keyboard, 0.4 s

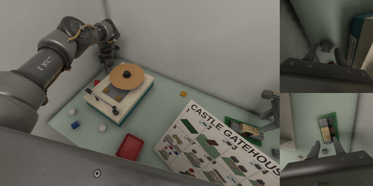R 496 491 194, 0 100 0, 39 0 92, 43. L -209 600 595, -12 99 -8, 55 0 -84, 55. Base. Camera 626, 0 82 57, 100 0 0

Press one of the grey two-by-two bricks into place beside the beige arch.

L> f3
